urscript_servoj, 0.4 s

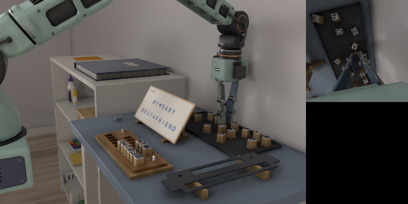R joints 6 54 15 62 -13 66 -85, 669 23 38, 0 0 -100, 100 7 0, 17. Torso joints 270. Base. Camera 59 -674 333, 44 86 -26, 89 -46 0
servoj([0.0992, 0.9388, 0.2635, 1.0816, -0.2284, 1.1490, -1.4836])
rq_move(223)
set_torso([0.270])
set_base([0.000, 0.000, 0.0000])

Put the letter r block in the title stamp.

servoj([0.0810, 0.8401, 0.2239, 1.0890, -0.1729, 1.2318, -1.2627])
rq_move(238)
set_base([0.000, 0.000, -0.0001])
